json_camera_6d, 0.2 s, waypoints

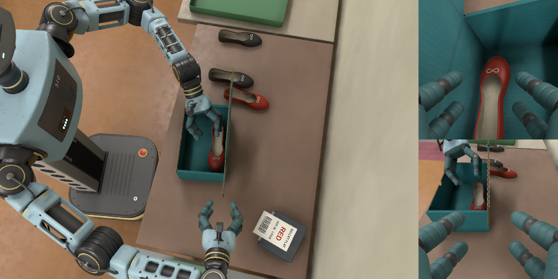R 34 192 925, 10 -64 76, 100 7 -7, 46, tips 19 -31 131, 19 31 131, -19 31 131, -19 -31 131. L -4 -23 1125, 32 88 36, -91 17 37, 53, tips 19 35 131, 19 -34 131, -19 -35 131, -19 35 131. Base. Camera 1158, -4 -34 -94
{"right": {"position": [0.034, 0.192, 0.925], "rotation": [0.004, -0.761, -0.648, 0.995, 0.067, -0.073], "gripper": 0.046, "thumb": [0.019, -0.031, 0.131], "index": [0.019, 0.031, 0.131], "middle": [-0.019, 0.031, 0.131], "ring": [-0.019, -0.031, 0.131]}, "left": {"position": [-0.004, -0.023, 1.125], "rotation": [-0.264, 0.448, -0.854, -0.912, 0.174, 0.372], "gripper": 0.053, "thumb": [0.019, 0.035, 0.131], "index": [0.019, -0.034, 0.131], "middle": [-0.019, -0.035, 0.131], "ring": [-0.019, 0.035, 0.131]}, "base": [0.000, 0.000, 0.000]}

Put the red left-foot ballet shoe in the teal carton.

{"right": {"position": [0.034, 0.192, 0.925], "rotation": [0.003, -0.762, -0.648, 0.995, 0.066, -0.074], "gripper": 0.046, "thumb": [0.019, -0.031, 0.131], "index": [0.019, 0.031, 0.131], "middle": [-0.019, 0.031, 0.131], "ring": [-0.019, -0.031, 0.131]}, "left": {"position": [-0.004, -0.066, 1.113], "rotation": [-0.105, 0.433, -0.895, -0.917, 0.307, 0.256], "gripper": 0.054, "thumb": [0.019, 0.035, 0.131], "index": [0.019, -0.035, 0.131], "middle": [-0.019, -0.035, 0.131], "ring": [-0.019, 0.035, 0.131]}, "base": [0.000, 0.000, 0.000]}
